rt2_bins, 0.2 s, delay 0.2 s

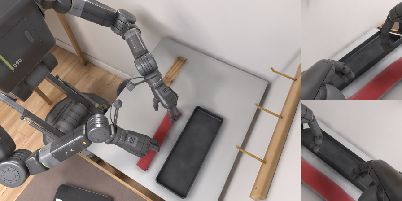R 589 -34 79, 14 19 -97, 98 13 17, 71, tips 15 4 124, 24 90 125, 6 90 125, -10 40 66, -21 39 59. L 595 111 79, 12 -21 -97, -96 23 -17, 71, tips 15 -2 125, 23 -89 125, 6 -89 125, -10 -40 66, -22 -39 60. Base. Camera 741 -219 908, -24 38 -89, 88 48 -3

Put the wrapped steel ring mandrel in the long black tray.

0 128 124 127 114 137 130 67 128 128 128 128 128 128 128 128 128 128 128 128 128 128 128 128 132 127 141 134 127 69 128 126 128 128 128 128 128 128 128 128 128 128 128 128 128 128 128 128
